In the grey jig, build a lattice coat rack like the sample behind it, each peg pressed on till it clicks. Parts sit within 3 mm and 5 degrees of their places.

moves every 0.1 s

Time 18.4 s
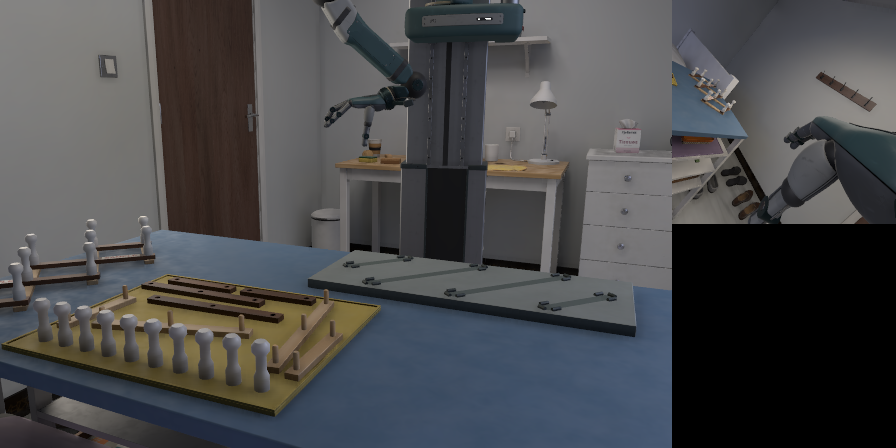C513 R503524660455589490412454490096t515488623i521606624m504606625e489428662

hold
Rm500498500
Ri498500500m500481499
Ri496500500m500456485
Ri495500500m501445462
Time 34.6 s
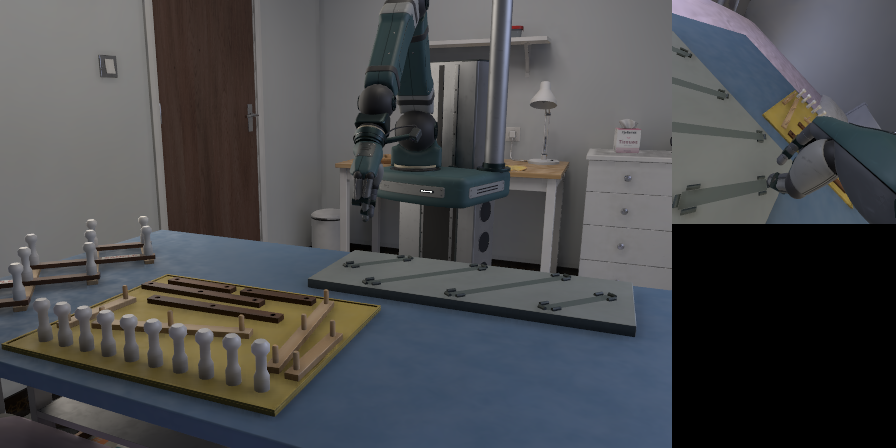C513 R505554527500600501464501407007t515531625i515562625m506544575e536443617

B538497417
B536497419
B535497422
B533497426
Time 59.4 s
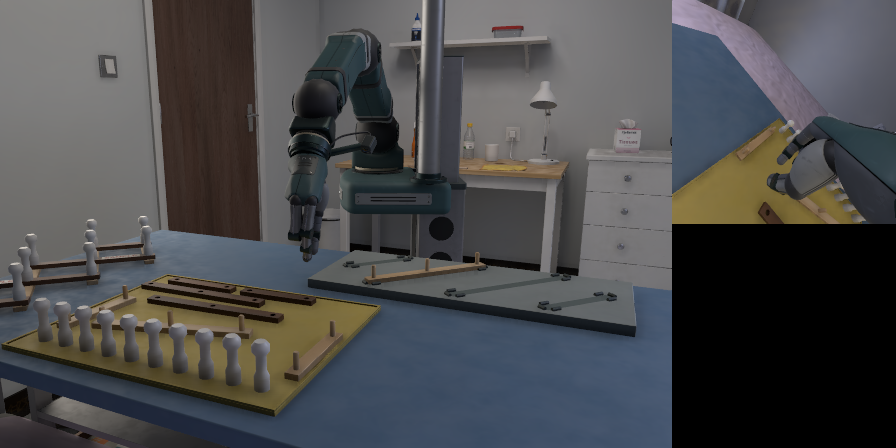C513 R485553456500600500478500403008t515531624i515563626m506544574e507476568

hold
hold
hold
hold
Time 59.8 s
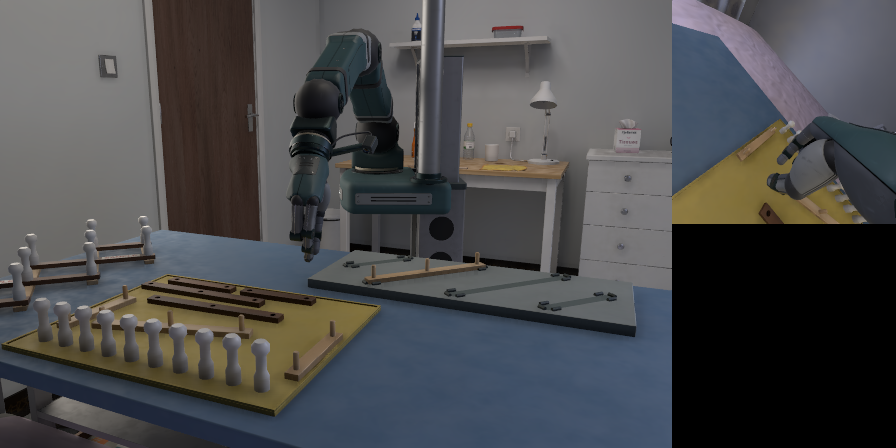C513 R486553456500600500478500402008t515531624i515563626m506544574e507476568

B502500503
B508500511
B513500517
B512500513
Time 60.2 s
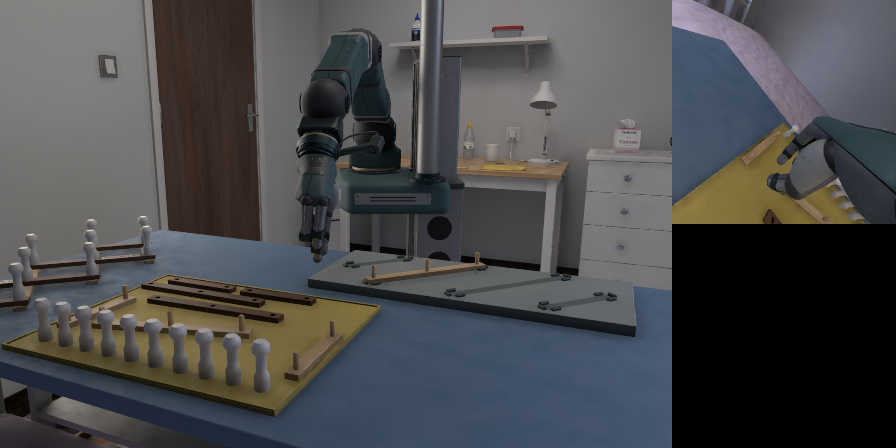C513 R489553454500600500482500402008t515531624i515563626m506544574e507476567

hold
hold
hold
hold
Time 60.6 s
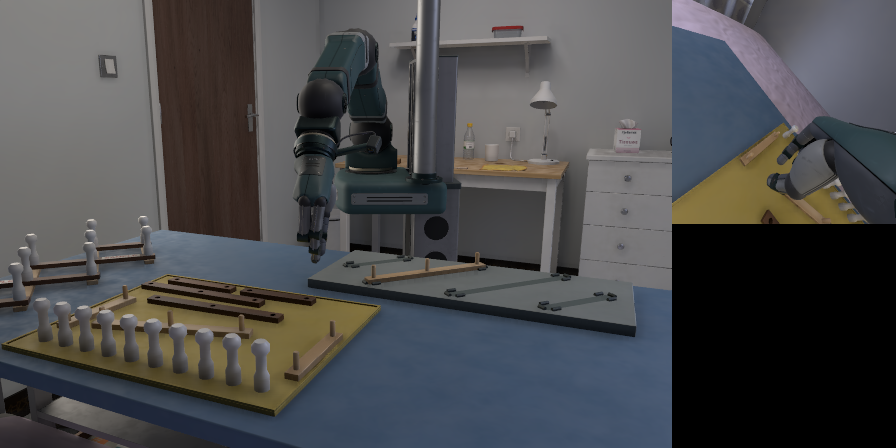C513 R488553454500600500482500402008t515531624i515563626m506544574e505476567

hold
R504501489500499500500 B500500500
R509505478500498500500
R512517472500497500500
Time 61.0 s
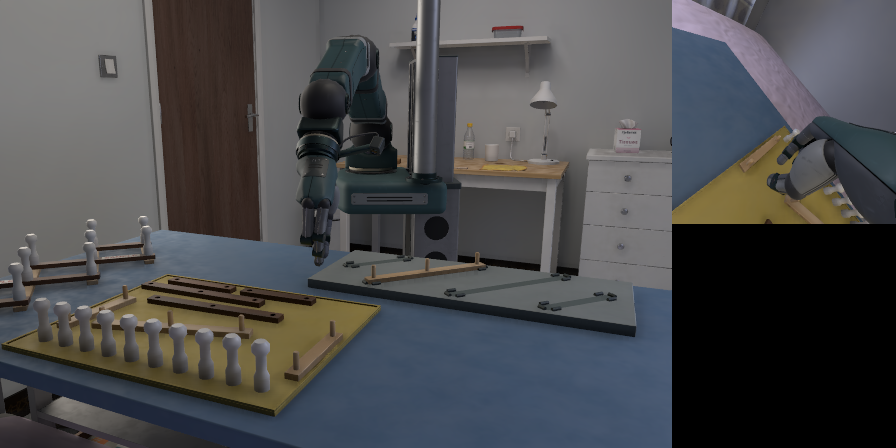C513 R490554450500600500483500401008t515531624i515563626m506544574e506481564

R511527473
R507532483499499500500
R503532493499499500500
R502523499
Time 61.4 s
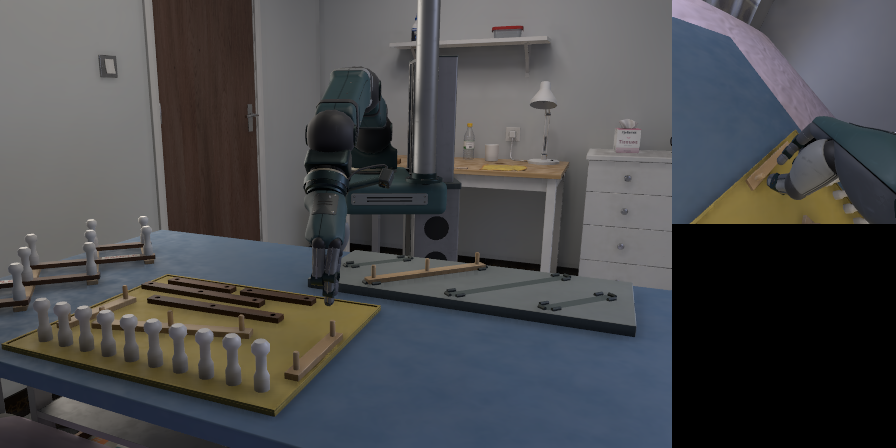C513 R493566442500600500485500401008t515531624i515563626m506544574e506496557

R501516500
R500508500
hold
hold
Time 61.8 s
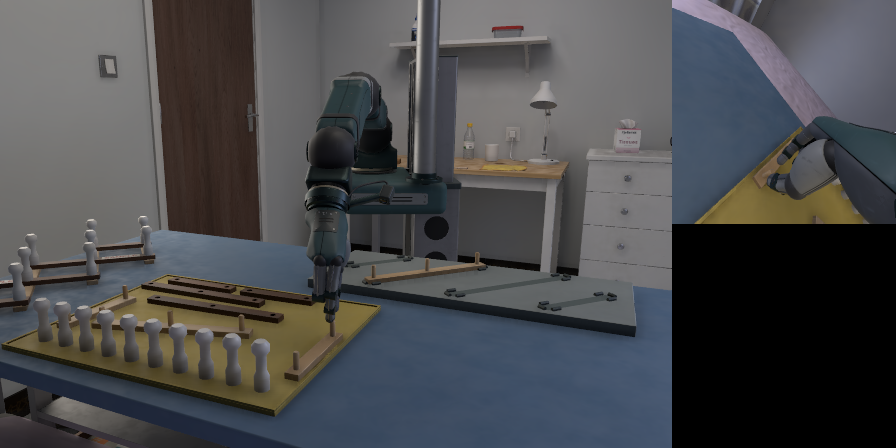C513 R493570442500600500485500401008t515531624i515563626m506544574e506498557

R500499500
hold
R500501500
R500505500
R500510500
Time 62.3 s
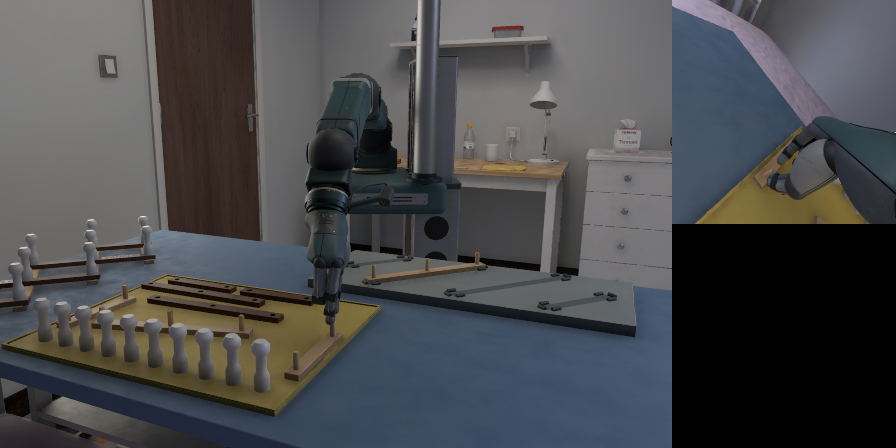C513 R493572442500600500485500401008t515531624i515563626m506544574e506499556

R500511500
R500510500
R500508500
R500506500
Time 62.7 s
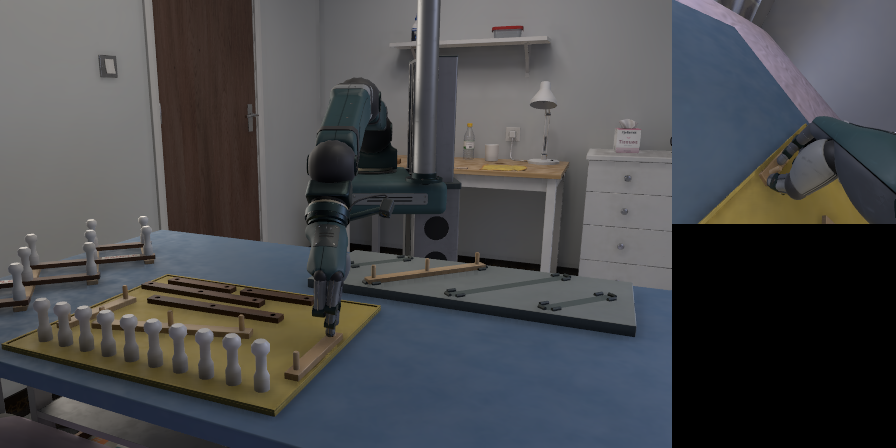C513 R493576442500600500485500401008t515531624i515563626m506544574e506501556

hold
hold
Rt500505500i500494500
hold
Rt500505500i501493500
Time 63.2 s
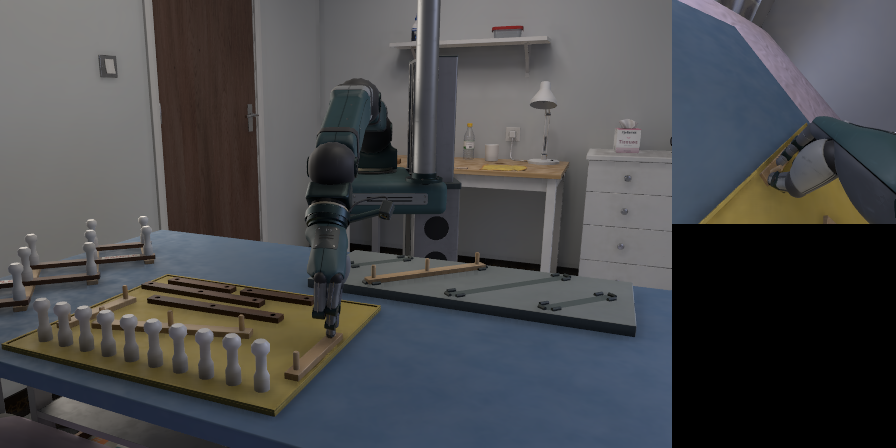C513 R493576442500600500485500401003t515534624i516559626m506544574e506501556

Rt500505500i501493500
Rt500504500i501493499
Rt500502499i500496498
Rt501504498i501495498m500500498
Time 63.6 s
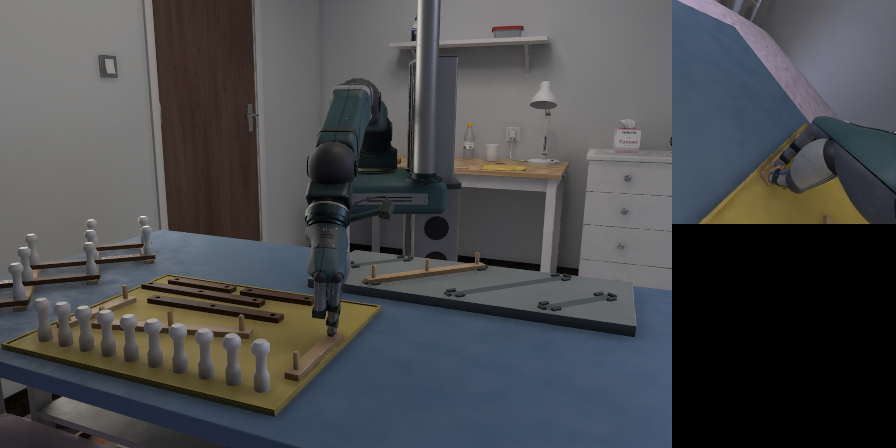C513 R493576442500600500485500401000t515535625i516555626m506544574e506501556

R500499501i501496498m500500497
R500496501m500500497
R500492500m500500497
R500491500
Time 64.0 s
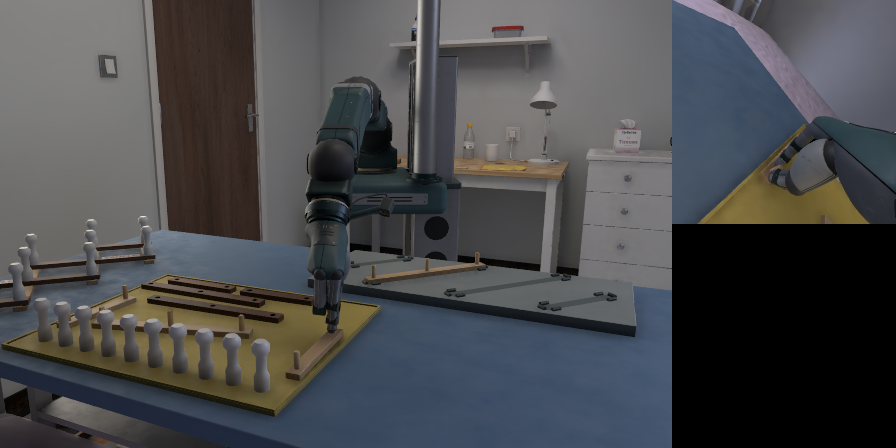C513 R493575442500600500485500401000t515536624i516555626m507544571e506500556

R500490500
R500488500t500503499m500500498
R500484500
R500482501
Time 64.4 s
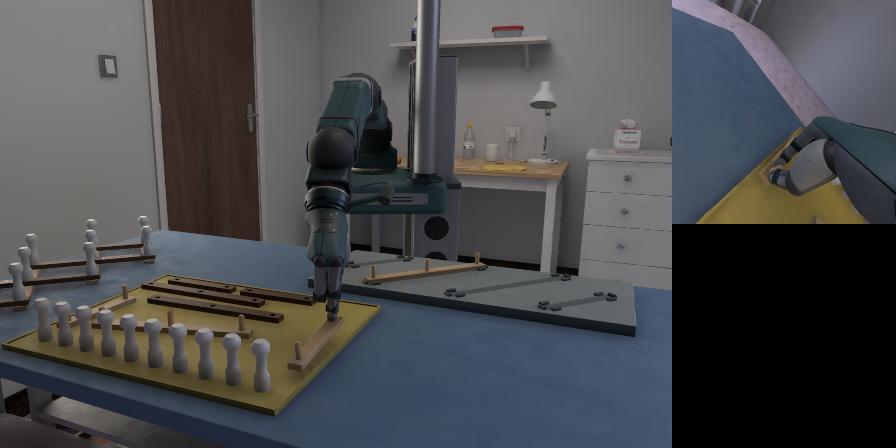C513 R493570442500600500485500401000t515536624i516555626m507544568e506498557

R500482501
R500483500
R500486500
R500491500
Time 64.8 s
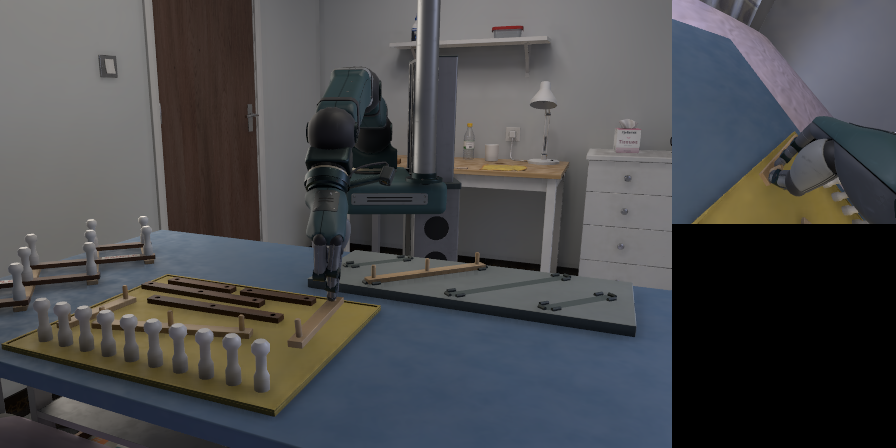C513 R493563442500600500485500401000t515536624i516555626m507544568e507495558

R500496500
hold
hold
R500491501
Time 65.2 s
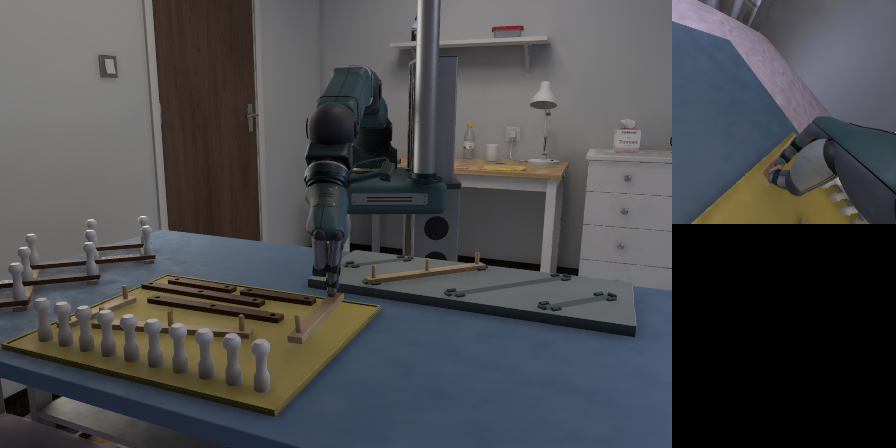C513 R493562442500600500485500401000t515536624i516555626m507544568e507495558

R499481501
R492473504500501500500
R483473509500502500500
R470479518500505500500
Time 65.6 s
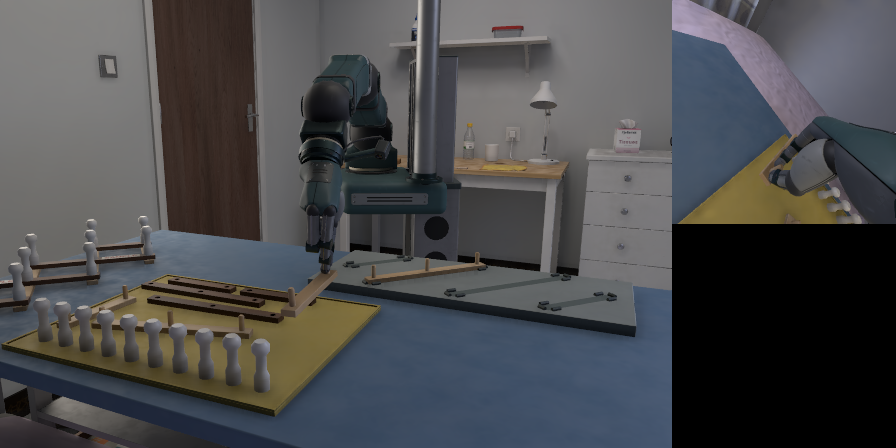C513 R490552444500600500484500401000t515536624i516555626m507544568e505490560

R460487525500507500500
R455493530500507500500
R453497533500508500500
R453499535500508500500
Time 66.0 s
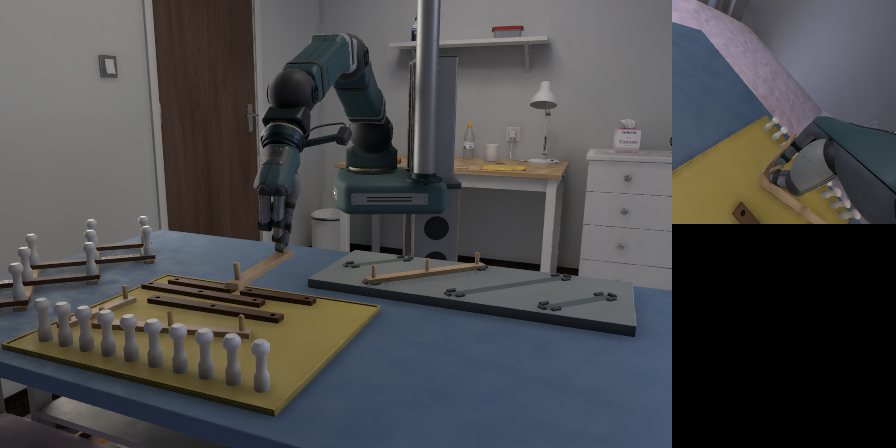C513 R472549455500600499474499404000t515536624i516555626m507544568e499477568

R454500537500508500500
R455500538500508501500
R456500539500508501500
R458499541500508500500
